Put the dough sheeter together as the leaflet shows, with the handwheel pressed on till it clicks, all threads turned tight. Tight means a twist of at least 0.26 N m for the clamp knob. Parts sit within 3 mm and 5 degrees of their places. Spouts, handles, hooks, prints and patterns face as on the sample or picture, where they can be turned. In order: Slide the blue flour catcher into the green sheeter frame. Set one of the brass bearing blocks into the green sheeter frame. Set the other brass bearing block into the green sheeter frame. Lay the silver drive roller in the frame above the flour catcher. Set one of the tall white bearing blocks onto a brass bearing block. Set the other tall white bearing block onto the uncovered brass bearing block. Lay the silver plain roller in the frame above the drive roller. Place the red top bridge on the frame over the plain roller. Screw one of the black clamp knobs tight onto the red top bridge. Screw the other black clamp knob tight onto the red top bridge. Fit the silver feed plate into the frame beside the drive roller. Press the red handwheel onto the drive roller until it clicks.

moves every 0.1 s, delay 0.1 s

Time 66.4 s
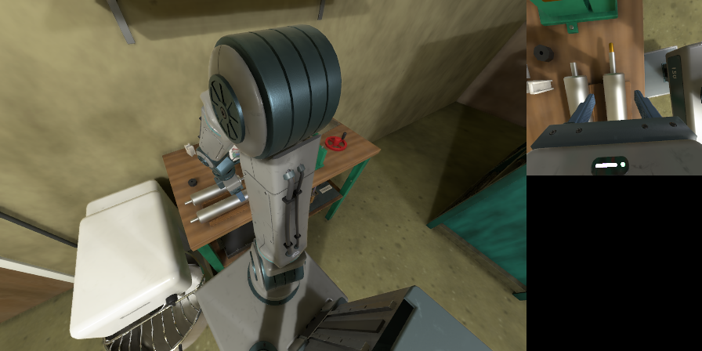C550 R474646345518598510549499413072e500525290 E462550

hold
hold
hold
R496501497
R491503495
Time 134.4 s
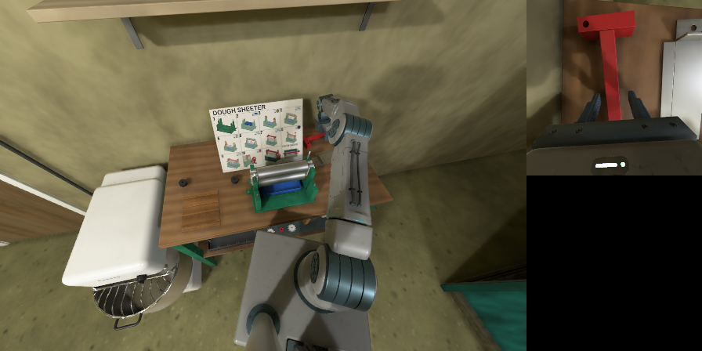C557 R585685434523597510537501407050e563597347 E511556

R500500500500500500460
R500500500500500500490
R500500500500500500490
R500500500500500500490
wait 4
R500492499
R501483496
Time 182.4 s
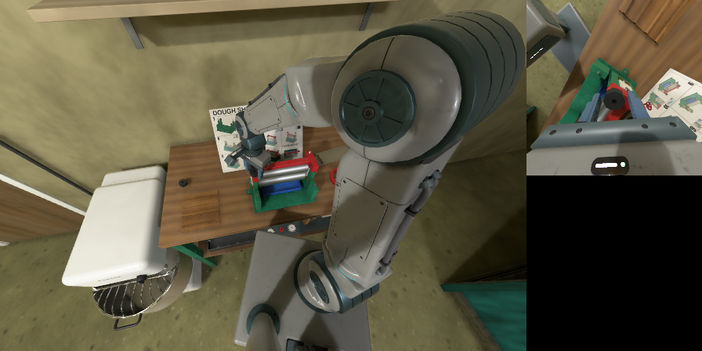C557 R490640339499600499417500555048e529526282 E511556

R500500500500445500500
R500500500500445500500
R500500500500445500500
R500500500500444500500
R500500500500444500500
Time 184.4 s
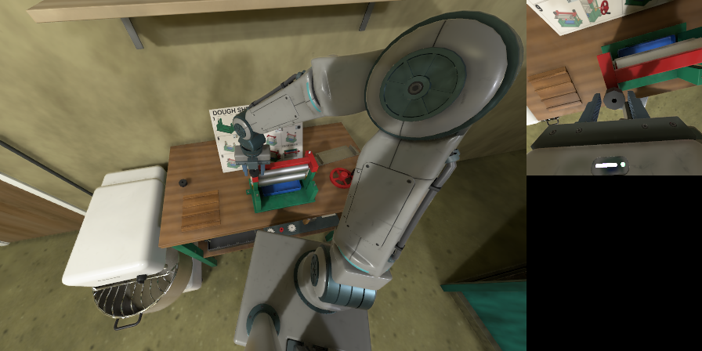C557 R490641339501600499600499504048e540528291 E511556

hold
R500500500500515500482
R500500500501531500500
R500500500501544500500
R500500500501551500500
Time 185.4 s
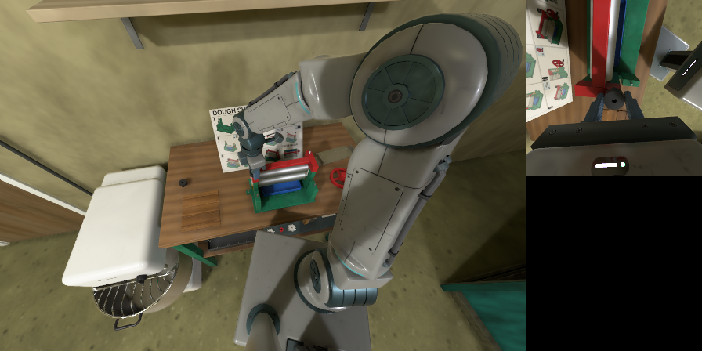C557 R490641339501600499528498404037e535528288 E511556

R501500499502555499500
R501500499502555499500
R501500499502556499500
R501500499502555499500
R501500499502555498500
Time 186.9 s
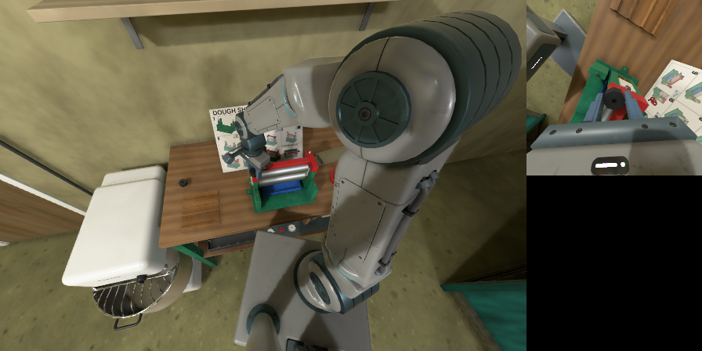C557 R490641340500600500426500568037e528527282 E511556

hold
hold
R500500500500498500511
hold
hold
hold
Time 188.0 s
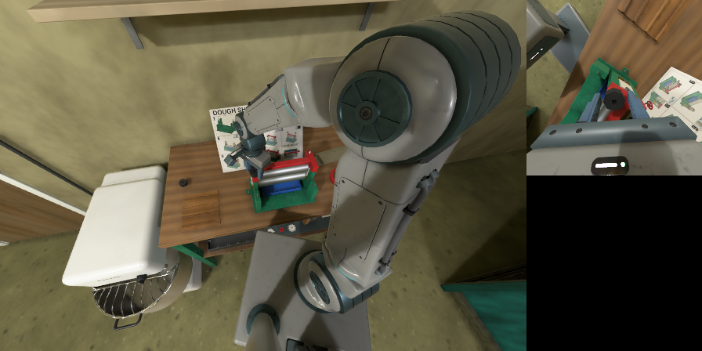C557 R490641339500600499424500565048e528527283 E511556

R498485501
R488482503500498500500
R475482505500494500500
R457487508500486500500
R444494510500477500500
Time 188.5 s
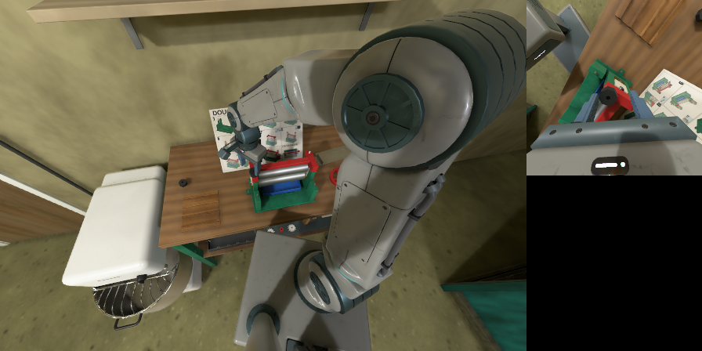C557 R485634341500600500422500562058e528526281 E511556

R437500512500472500500
R435504512500471500500
R435507512500472501500
R436511511501472501500
R439519511501473501500
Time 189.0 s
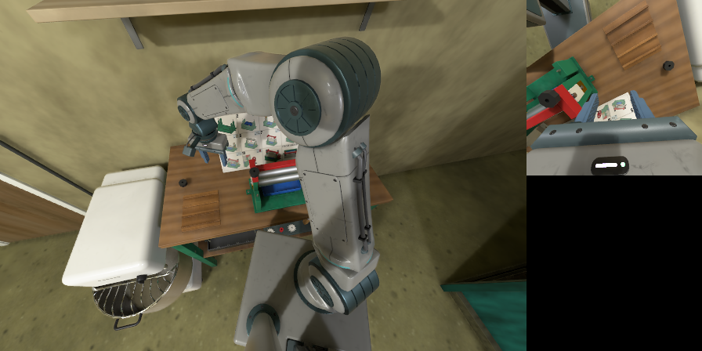C557 R452633347500600499402500518058e513536297 E511556

R442528511500474501500
R448538511500476500500
R453545510501478500500
R455548509501481501500
R457548509501484501500
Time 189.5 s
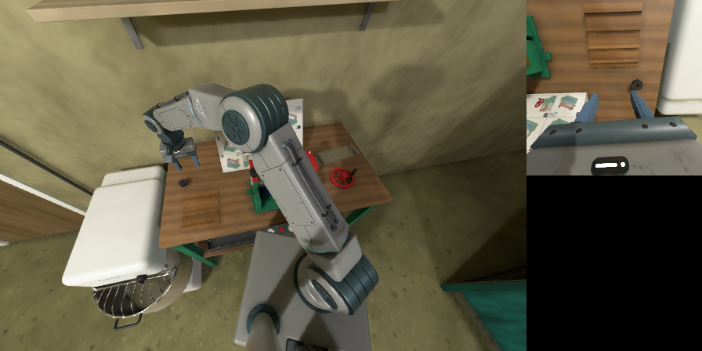C557 R422650353500600499404500471058e492557312 E511556

R461546509501489501500
R467543507500494501500
R479536505500497501500
R490529503
R498519501
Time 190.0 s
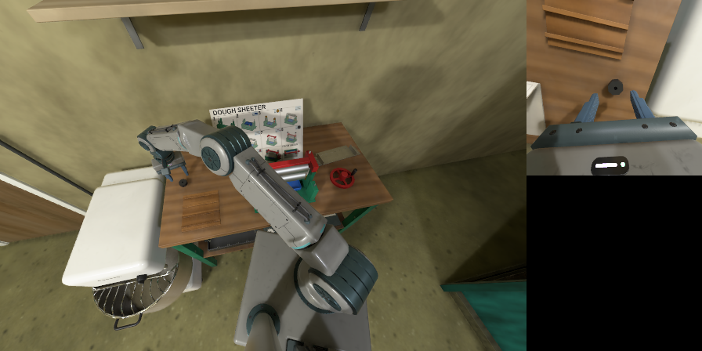C557 R404673356500600498411499454058e476584317 E511556

R500512500
hold
R500501500
hold
hold
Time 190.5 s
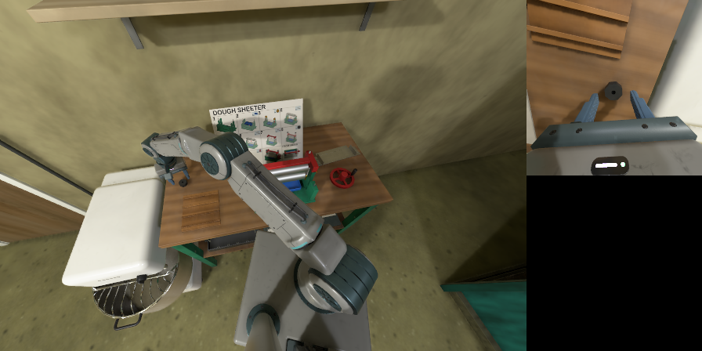C557 R403679357499600499411499454058e475588318 E511556

R501501500
R501503500501501499500
R501506500
R500509499
R501513500500501500500
R501515500
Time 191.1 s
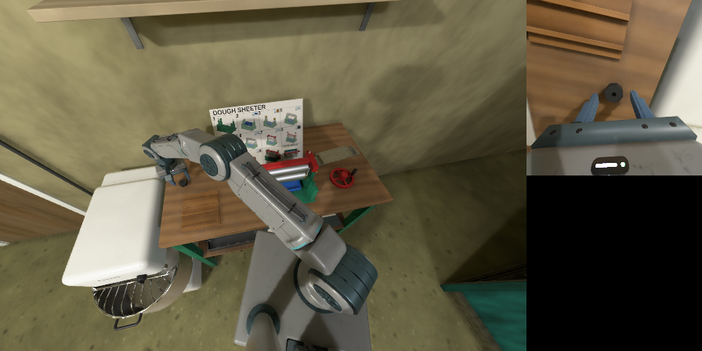C557 R403682357500600500411500455058e474589317 E511556

R500512500
R499507500
R500504500
hold
hold
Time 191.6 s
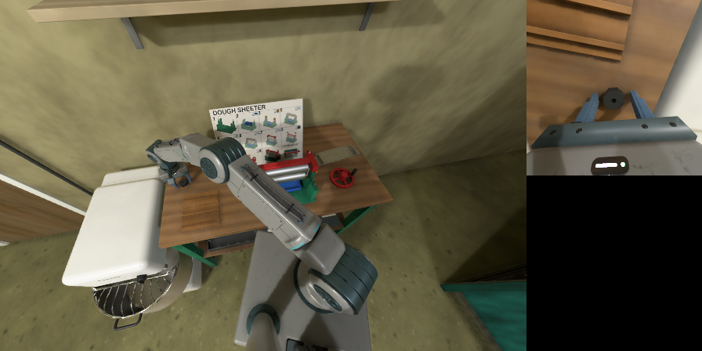C557 R403687357500600500410500456058e473592318 E511556

hold
R500499499500500500460
R500499499500500500460
R500500500500500500460
hold
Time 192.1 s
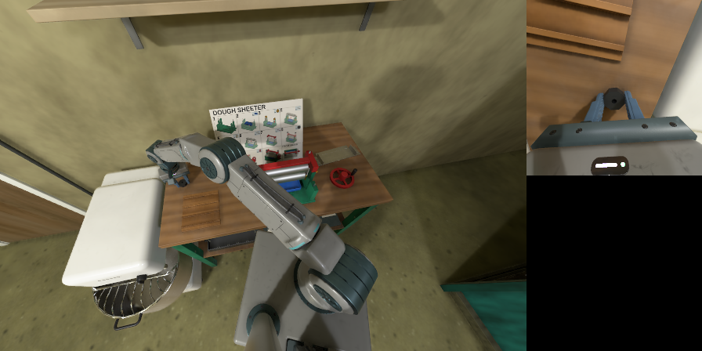C557 R403687356500600500410500456036e473592318 E511556

hold
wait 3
R503492500
R507483501
R520474503500498500500
R534469504500496500500
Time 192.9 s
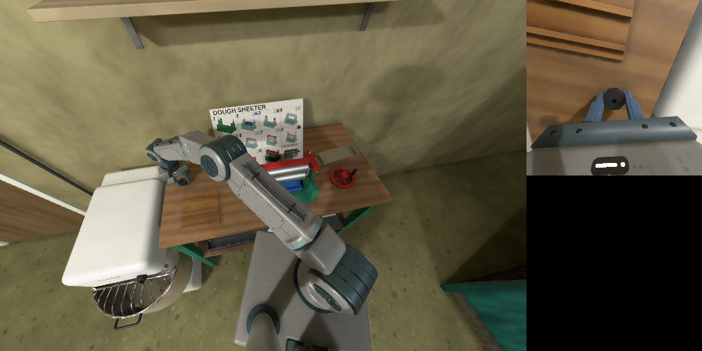C557 R404684357500600500410500456036e475589318 E511556

R547466506500492500500
R555466507500487499500
R557467507499483499500e547457506
R557467507499481499500e549461503
R557466507500480499500e548464499
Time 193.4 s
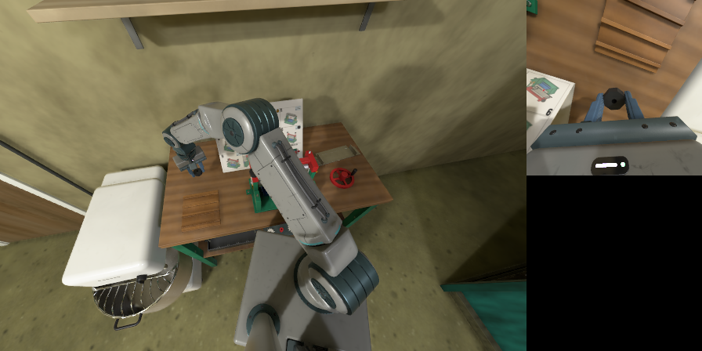C557 R428667360500600500420500440036e494565320 E511556

R557466507500480499500e548467494
R557466507499480500500e547469491
R557467507499480500500e545472489
R558468506500480499500e544474486
R559471506500480499500
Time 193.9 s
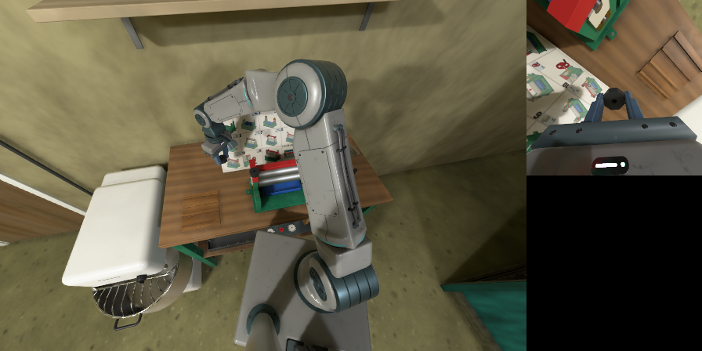C557 R459649363499600500448500415036e520546316 E511556

R561474505500480499500
R562478504499480499500
R563482502499480499500
R564485502500479500500
R565489501500478500500
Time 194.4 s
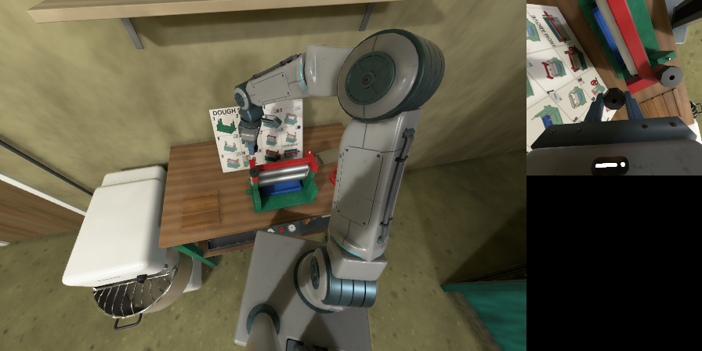C557 R492636366500600500483500402036e541536305 E511556

R566492500500478499500
R566494500500479499500
R565495500499480499500
R560495499499485500500
R553496499500490500500
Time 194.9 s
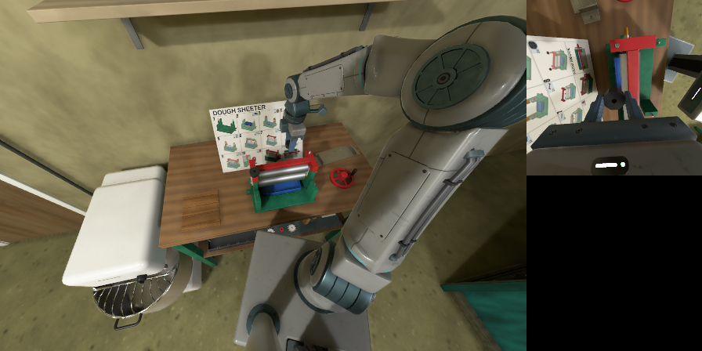C557 R527631366500600500522500402036e555531294 E511556

R540499499
R526502500
R513506501
R505509500
R501508500
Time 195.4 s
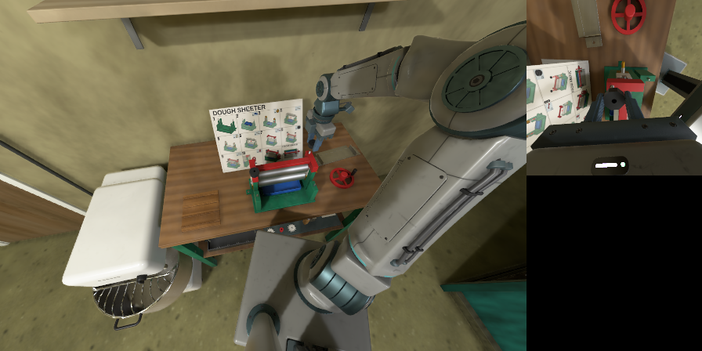C557 R546632365499600500530500405036e561530290 E511556

R500506500
hold
hold
hold
hold
hold
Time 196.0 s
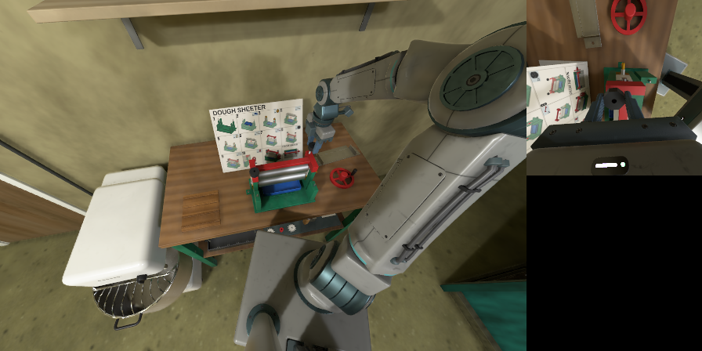C557 R546634365499600500530500405036e561531291 E511556

R499501501
R498502502
R498504503499499501500
R498504503499496501500
R499505502500492500500
R500505500500485500500
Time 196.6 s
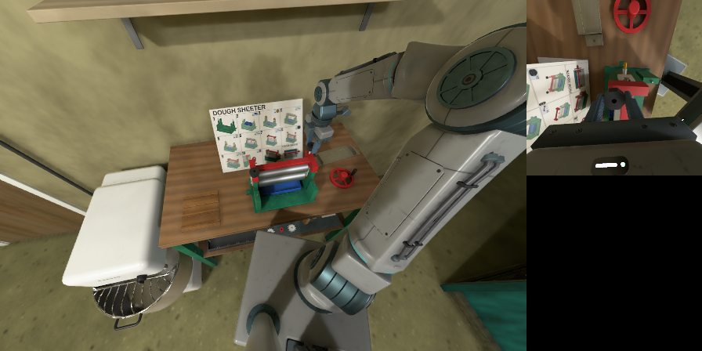C557 R545636366499600499534500406036e562532293 E511556

R500505499500477500500
R501505500500472500500
R500504500500470500500
R500504500500470500500e513506502
R500504500501472500500e513506502
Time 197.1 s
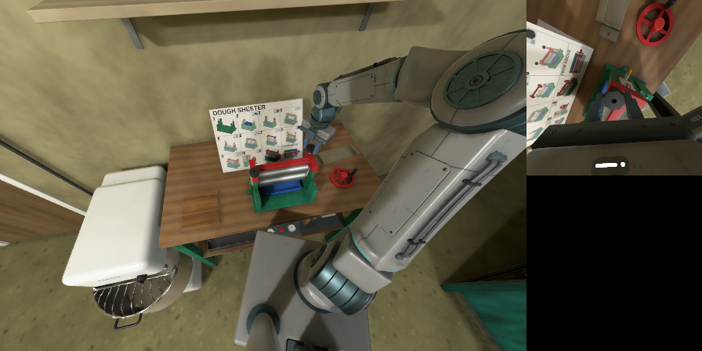C557 R545639366499600499573500432036e566534295 E511556

R500504500501477500500
R500503500500483500500
R500503500500490500500
hold
hold
R500503500500508500506
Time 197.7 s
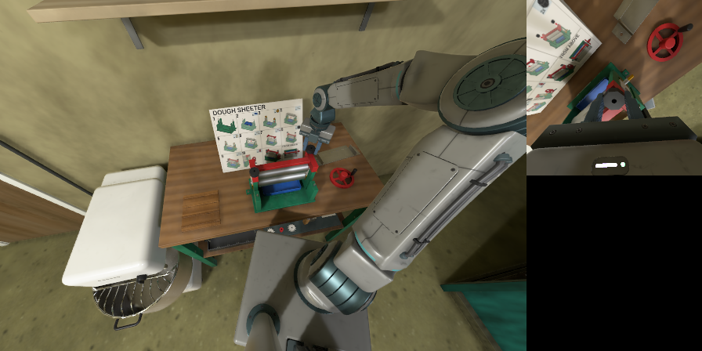C557 R545640366499600499588500453036e571536296 E511556

R500503500500525500500
R500503500500543500500
R500503500500553500500
R500503500500556500500
R500503500500557500500
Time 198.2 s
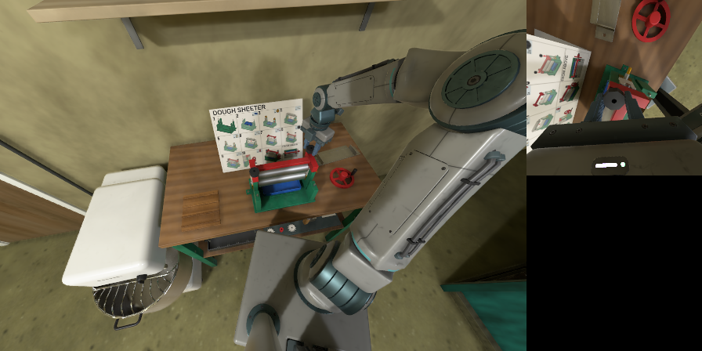C557 R545640367499600499552500415037e565534295 E511556

R500503500500558500500
R500503500499558500500
R500503500499558500500
R500503499499558499500
R500503499499558500500
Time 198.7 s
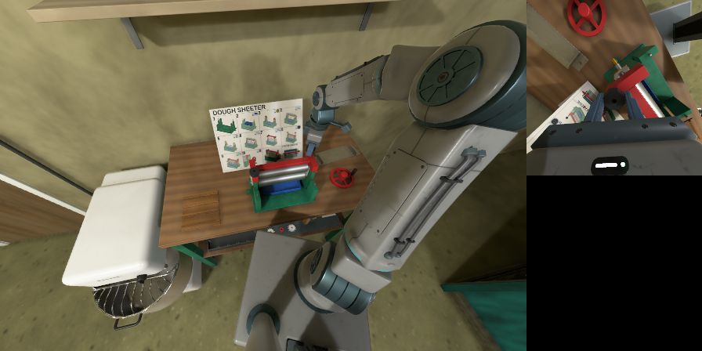C557 R545640367499600500453499412037e557532295 E511556

R500503499499558500500
R500503499499557500500
R500503499499557500500
R500503499499558500500
R500503499499558500500
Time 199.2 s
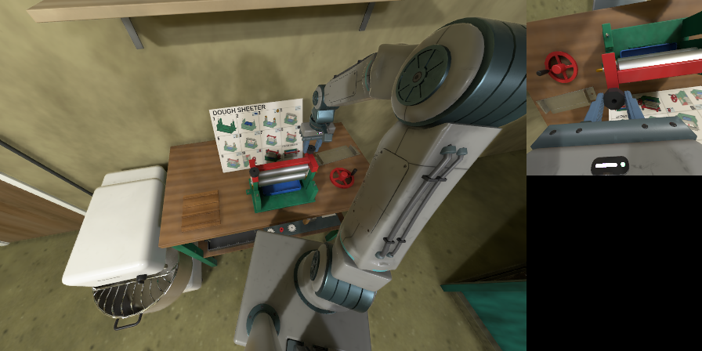C557 R546640367500600500400500497037e551531295 E511556

R500503499499558500500
R499503499499558500500
R499503499499558500500
R499503499499558501500
R499503499499558501500
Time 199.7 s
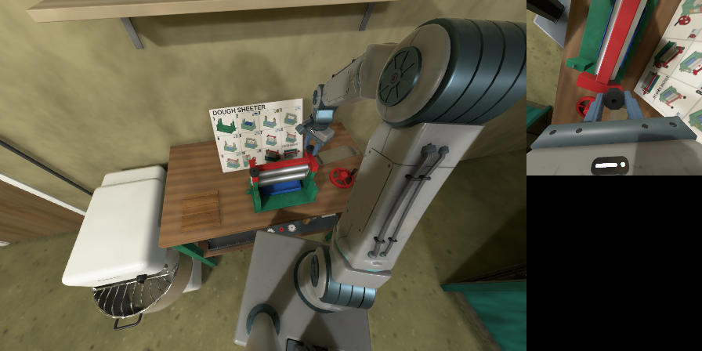C557 R546640367500600499447501585037e545530295 E511556

R499503499499557501500
R499503499500557501500e495500502
R499503499500558500500
R499503500500558500500
R499503500500557501500
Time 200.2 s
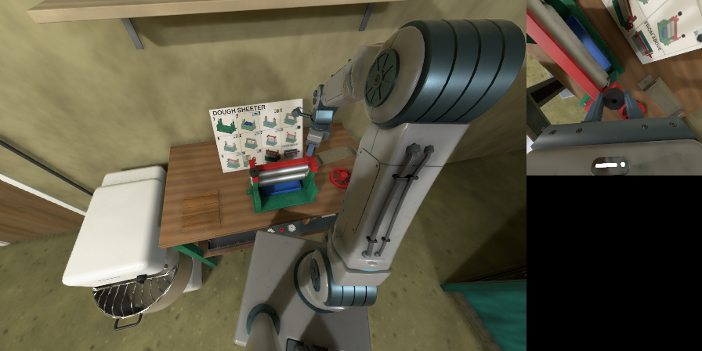C557 R546640367500600499547501588037e541530295 E511556

R499503500500550500500
R499503500500540500500
R499503500500523500500
R499502500500509500500
hold
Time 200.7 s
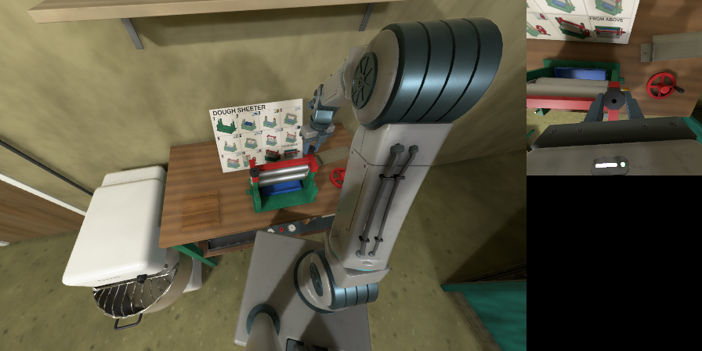C557 R546640367500600499595501531037e538531296 E511556

hold
R500500500500500500500
hold
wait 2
R500501500500486500511
R500502500500470500500
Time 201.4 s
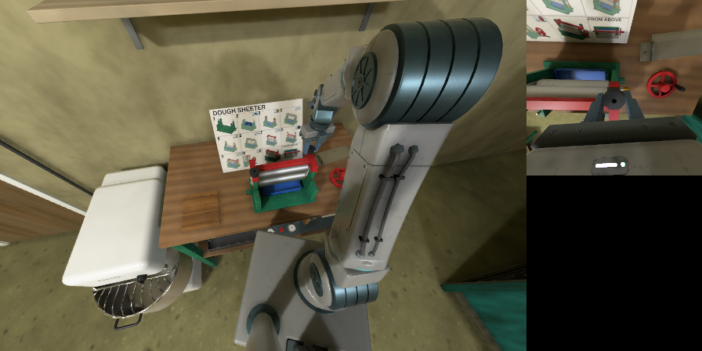C557 R546640366499600499595501532039e538530295 E511556

R500502500500457500500
R500501500500449500500
R500500500500446500500
R500499500500445500500
R500500500499445500500
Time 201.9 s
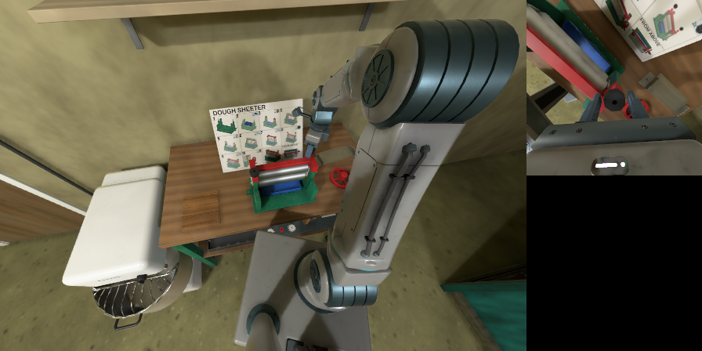C557 R545641366500600499537501593048e541530296 E511556

R500500500499445500500
R500500500500445501500
R500500500500444501500
R500500500500444500500
R500500500500445500500
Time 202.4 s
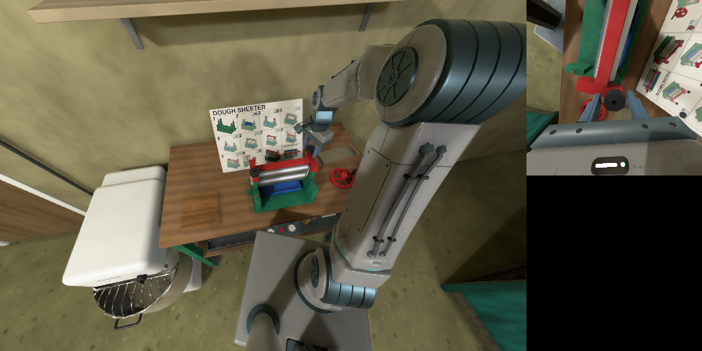C557 R545641366500600499438501579048e545531296 E511556

R500500500500445500500
R501500500500445500500
R500500500500445500500
R500500500500445500500
R500500500500444500500e514501500
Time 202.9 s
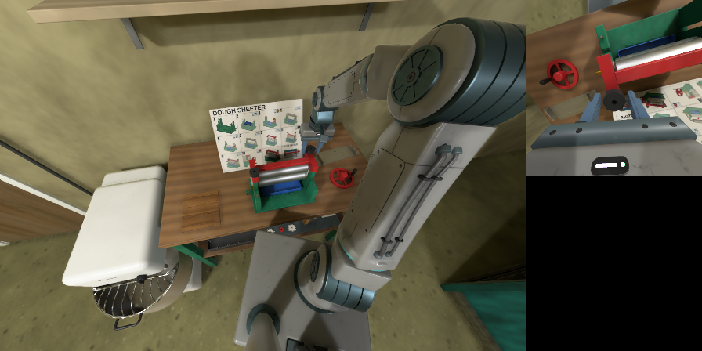C557 R545641366500600499401500488048e550531295 E511556

R500500500500444500500
R500500500500445500500
R500500500500445500500
R500500500500445500500
R500500500500445500500
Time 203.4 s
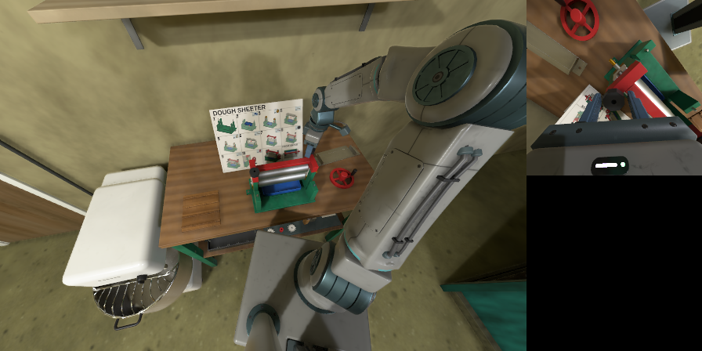C557 R546641366500600500460499408048e557532295 E511556

R500499500500445500500
R500499500500445500500
R500500500500445500500
R500500500500446500500
R500500500500452500500
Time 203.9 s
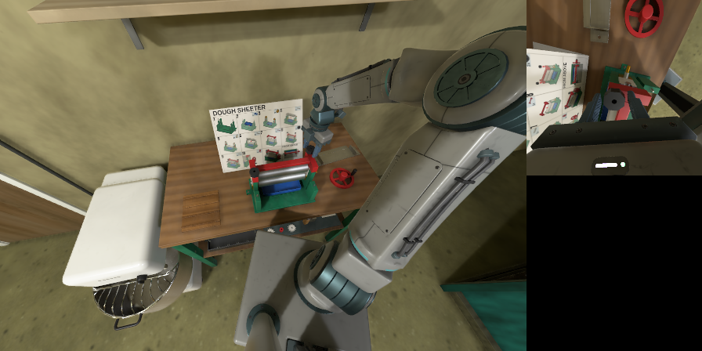C557 R545641366499600499558500418048e564533295 E511556

R500500500500462500500
R500500500500479500500
R500500500500493501500
hold
R500500500500500500500
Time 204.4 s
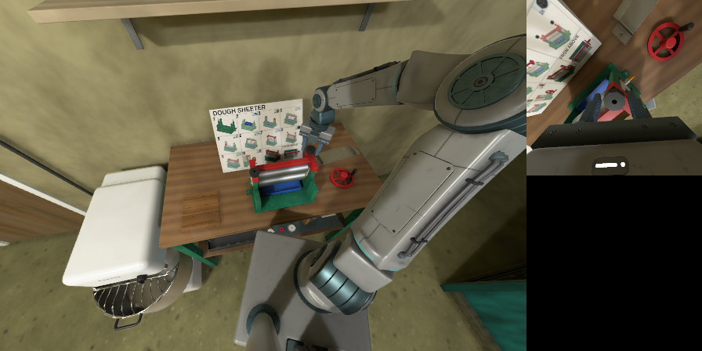C557 R546641366499600499588501453048e569535296 E511556

R500500500500503500485
R500500500500515500500
R500500500500530500500
R500500500500544500500
R500500500499552500500
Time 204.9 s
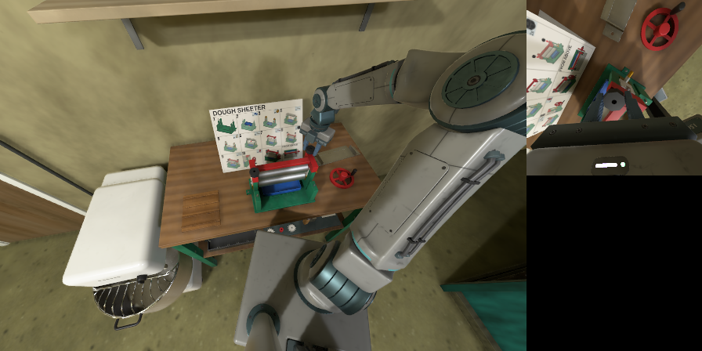C557 R546641366499600499569500428037e567534296 E511556

R500500500499555500500
R500500500499556500500
R500500500499556500500
R500500499499556500500
R500500499499556500500
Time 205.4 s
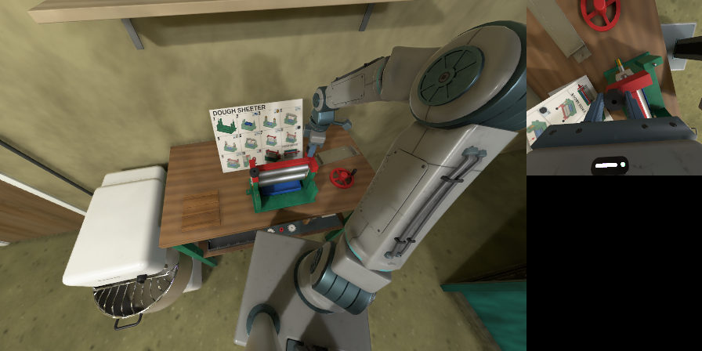C557 R546641367499600500474500403037e558532295 E511556

R500500499498556501500
R500500499499556501500
R500500499499556501500
R500500499499556501500
R500500499499556501500e495501501
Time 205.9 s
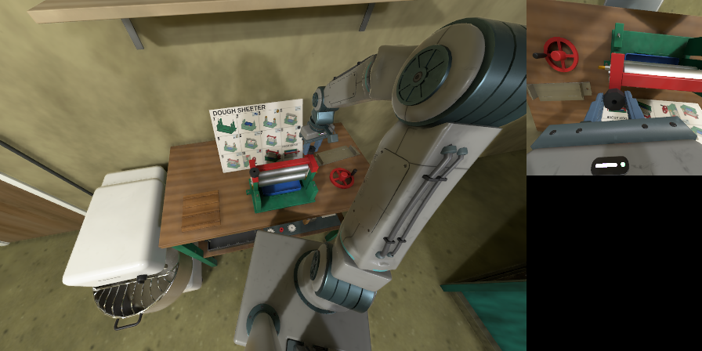C557 R546641366500600500403500474037e552531295 E511556

R499500499499556501500
R499500499499556502500
R499500499499556502500
R499500499500556502500
R499500499500557501500
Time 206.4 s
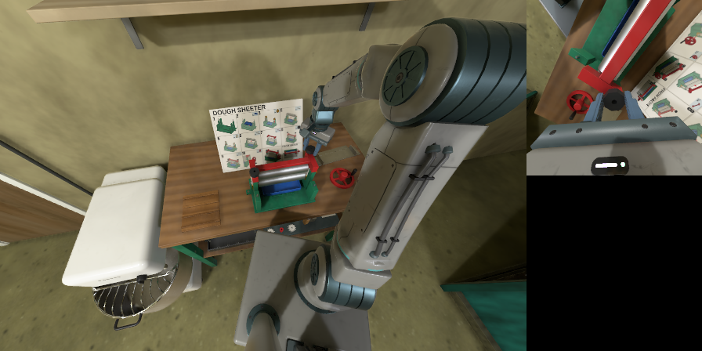C557 R546641366500600499429500570037e547530295 E511556

R499500499500557501500
R500500499500556501500
R500500500500556501500
R500500500500556501500
R500500500500556501500
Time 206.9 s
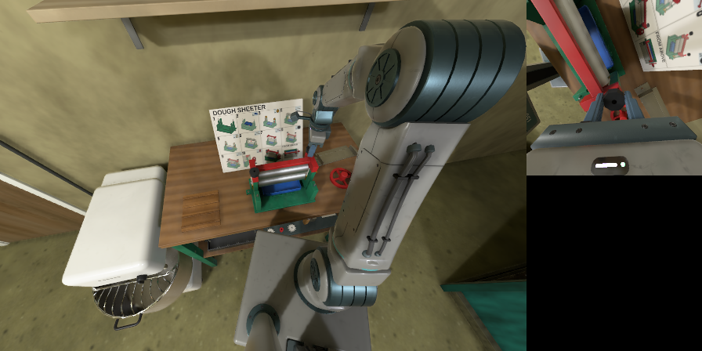C557 R546641366499600499526501597037e542530296 E511556

R500500500500556501500
R500500500500555500500
R500500500500548500500
R500500500500538500500
R500500500500522500500
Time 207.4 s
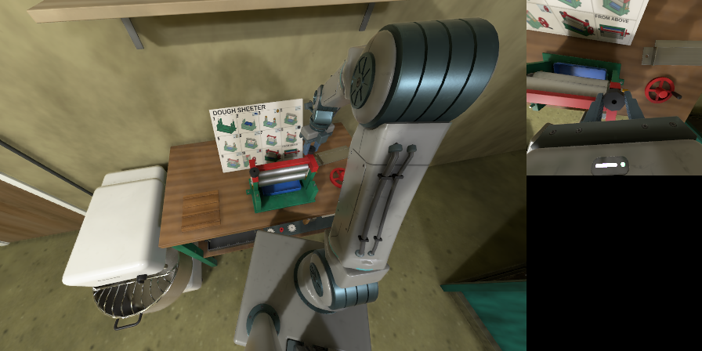C557 R546641367499600499594501534037e538531296 E511556

hold
hold
hold
R500500500500485500511
R500500500500469500500
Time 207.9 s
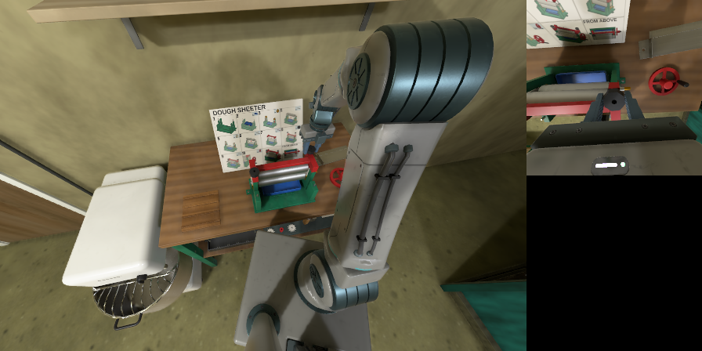C557 R546641367499600499597501524040e537531296 E511556

R500500500501457500500
R500499499501449501500
R500499499500445501500
R500500500500444500500
R500501500500445500500
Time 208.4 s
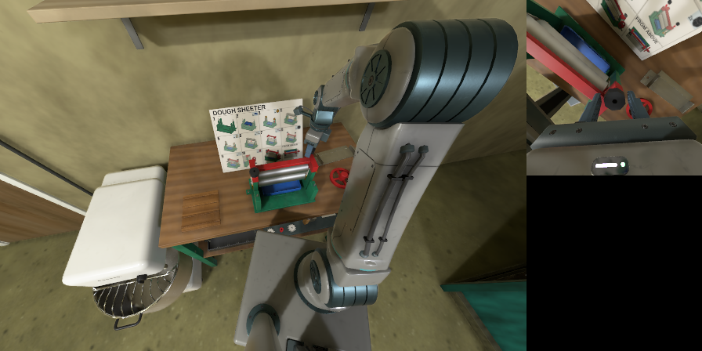C557 R545641366498600499543501590048e540530295 E511556

R500500500500445500500
R500500500500445500500
R500500500500444500500e512500500
R500500499500444500500
R501499500500445500500
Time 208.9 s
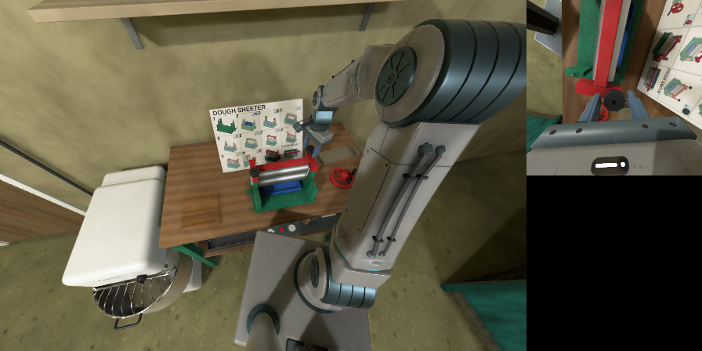C557 R545641366499600499444500583048e545531295 E511556

R500500500500445500500
R500500500500445501500
R500500500500445501500
R501500500501445500500
R500500500501445500500
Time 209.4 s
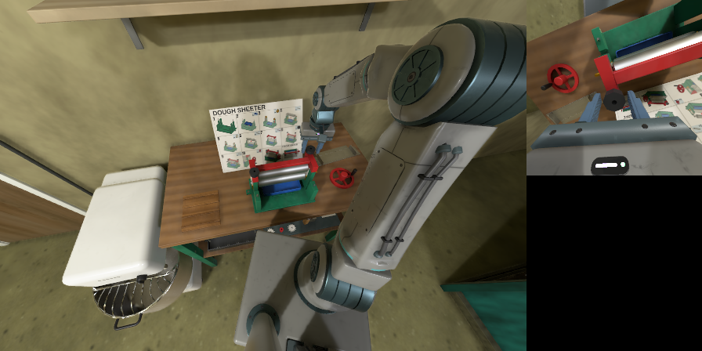C557 R545641366499600499400499495048e550531295 E511556

R500499500500445500500
R500499500500444500500
R500500500500444500500
R500500499500445500500
R500500500500445500500e515503500
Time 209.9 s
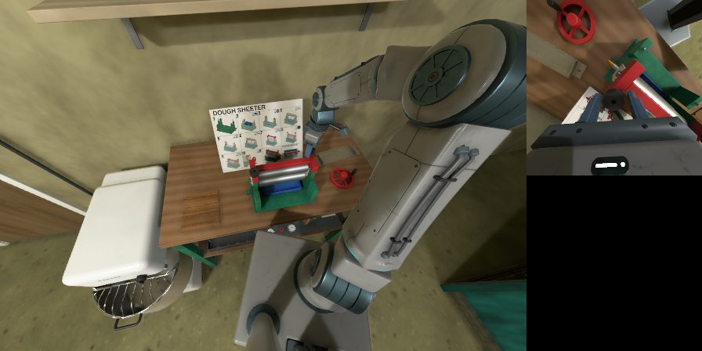C557 R545641366499600499454499411048e556531295 E511556

R501500500500445500500
R501500500501445500500
R500500500501445500500
R500500500500446500500
R500500500500453500500
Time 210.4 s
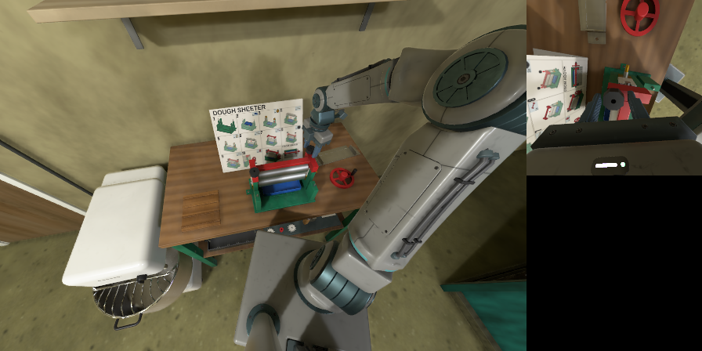C557 R546640366500600500552500415048e563533295 E511556

R500500500500462501500
R500500499500478500500
R500500500
hold
hold
